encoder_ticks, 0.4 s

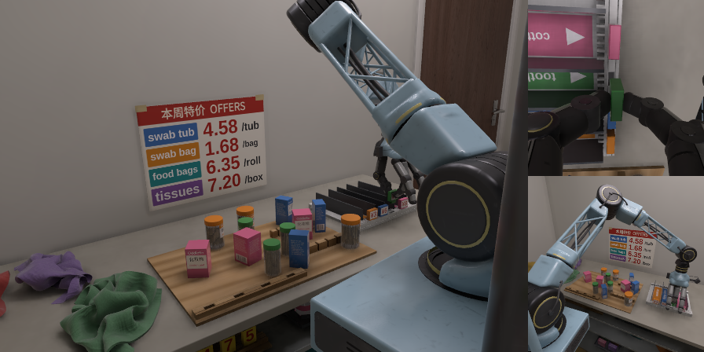R joints 7 51 -55 99 43 59 106, 525 -480 95, -9 0 -100, -99 8 9, 5, tips 0 -15 174, 30 95 176, 0 13 177, -30 94 176. Torso joints 499. Camera -156 552 499, 76 -58 -28, -61 -79 -4
2131,2629,1418,3174,2541,2717,3257,5,0,-15,174,30,95,176,0,13,177,-30,94,176,499

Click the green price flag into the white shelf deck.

2145,2648,1447,3187,2572,2675,3238,0,0,13,159,30,95,176,0,-31,148,-30,94,176,499
